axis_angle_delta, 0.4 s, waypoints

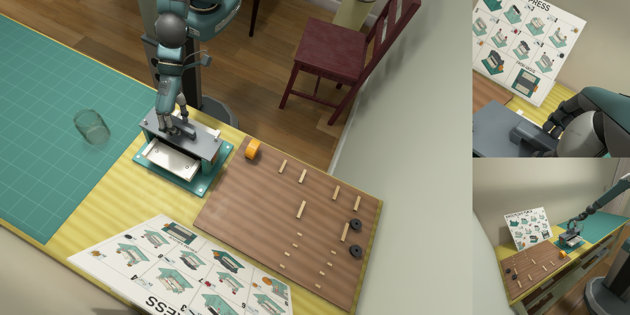R 285 -484 170, 30 -2 -95, 1 -100 3, 29, tips 15 25 124, 21 68 125, 5 69 125. Base. Camera 566 -799 790, -14 44 -89, 88 47 9

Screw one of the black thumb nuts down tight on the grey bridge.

position: 0.4 0.0 2.2; rotation: 0.29 0.66 0.69 0.7; gripper: 2.9; thumb: 0.0 -0.1 0.0; index: 0.0 0.1 0.0; middle: 0.0 0.1 0.0
base: 0.0 0.0 0.0
